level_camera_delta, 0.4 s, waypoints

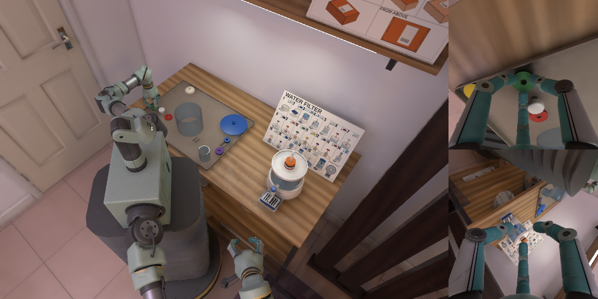R 52 969 308, -8 64 76, -6 -77 64, 40, tips 0 -28 147, 24 14 147, -24 14 147. L -439 1239 1231, 0 100 0, 50 0 86, 28, tips 0 21 147, 18 -11 147, -20 -12 147. Base. Camera 1268, -1 81 59, 100 2 0

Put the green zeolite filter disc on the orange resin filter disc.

R500500501500500500501t500499501i500500500m499500500 L538430479500499500485t500487494i485508492m516510492 B500500500
